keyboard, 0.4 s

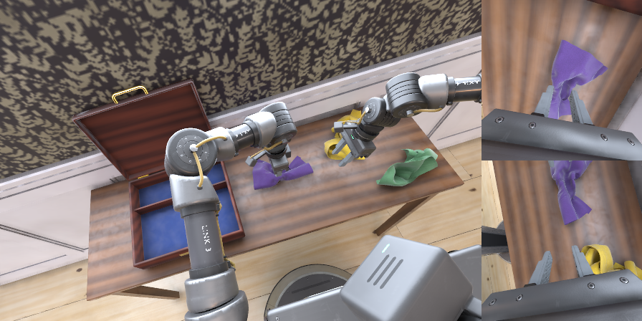R 213 782 432, -38 92 -10, -25 0 97, 39. L 6 803 418, 0 100 1, -25 -1 97, 32. Base. Camera 883, -13 86 49, 99 15 0

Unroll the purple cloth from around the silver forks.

R> a52 w24 i3 l11 x6 L> a39 r13 w12 x3
